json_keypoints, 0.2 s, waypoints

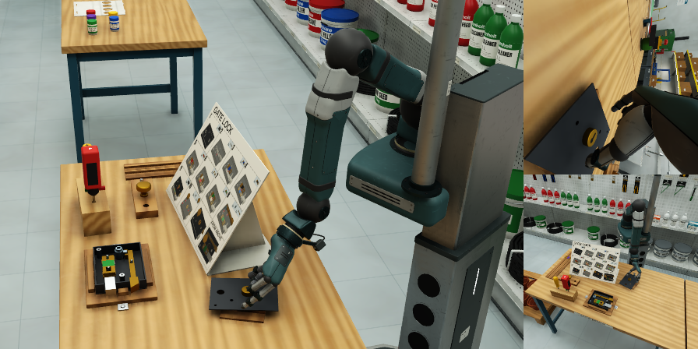R 150 501 49, 57 34 -75, -58 81 -7, 59, tips 15 -4 124, 15 97 125, 6 44 74. Base. Camera -753 1470 1080, 59 -65 -48, -73 -69 3
{"arm": {"points": [81.4, 459.4, 138.3, 172.9, 468.6, 51.6, 126.7, 532.7, 45.8], "thumb": [15.1, -3.7, 124.0], "index": [15.0, 97.3, 125.1], "middle": [6.3, 43.6, 74.3]}, "base": [0.0, 0.0, 0.000]}

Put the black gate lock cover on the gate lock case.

{"arm": {"points": [78.6, 458.0, 118.9, 174.6, 471.7, 37.8, 125.0, 532.7, 28.2], "thumb": [15.2, -4.1, 123.9], "middle": [6.3, 43.8, 74.7]}}
